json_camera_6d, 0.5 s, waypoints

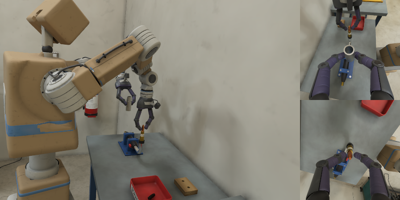R -32 128 995, -10 97 22, -75 7 -66, 19, tips 0 -18 146, 0 17 146. L -114 15 1117, 30 86 -42, -84 3 -53, 19, tips 0 17 145, 0 -18 145. Base. Camera 537, 10 -97 -22
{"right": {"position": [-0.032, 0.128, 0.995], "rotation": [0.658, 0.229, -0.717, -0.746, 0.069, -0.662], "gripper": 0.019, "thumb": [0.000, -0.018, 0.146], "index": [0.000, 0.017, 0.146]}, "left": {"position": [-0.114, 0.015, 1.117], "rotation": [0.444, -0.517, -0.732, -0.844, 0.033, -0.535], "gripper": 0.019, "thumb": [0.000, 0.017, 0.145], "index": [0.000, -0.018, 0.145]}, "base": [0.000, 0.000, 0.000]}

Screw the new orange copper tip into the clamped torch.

{"right": {"position": [-0.032, 0.129, 0.996], "rotation": [0.967, 0.047, 0.250, 0.233, 0.233, -0.944], "gripper": 0.019, "thumb": [0.000, -0.018, 0.146], "index": [0.000, 0.018, 0.147]}, "left": {"position": [-0.115, 0.015, 1.117], "rotation": [0.444, -0.515, -0.733, -0.844, 0.032, -0.535], "gripper": 0.004, "thumb": [0.000, -0.024, 0.118], "index": [0.000, 0.037, 0.095]}, "base": [0.000, 0.000, 0.000]}
